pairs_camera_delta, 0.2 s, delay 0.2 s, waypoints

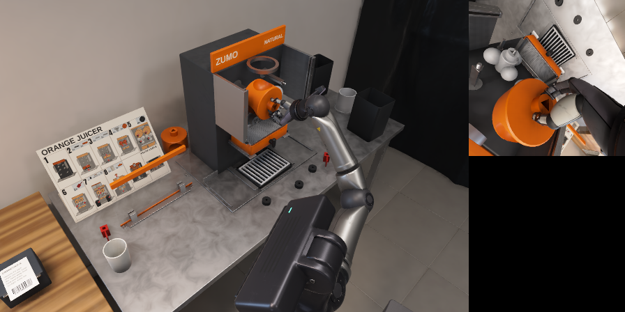R 129 -169 1144, -66 -53 53, -1 72 70, 29, tips 12 19 104, 20 60 105, 5 60 105, -8 37 47. Base. Camera 1775, 0 -74 -68

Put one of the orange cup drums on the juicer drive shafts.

position x=-54 y=-40 z=+44 rotation rx=+0.3 ry=-0.1 rz=+0.2 grip=-14 thumb thumb_x=+2 thumb_y=+26 thumb_z=-9 index index_x=-2 index_y=-13 index_z=-3 middle middle_x=+0 middle_y=-15 middle_z=-5 ring ring_x=+0 ring_y=+0 ring_z=+0 | base forward=+0 left=+1 turn_left=+0.0
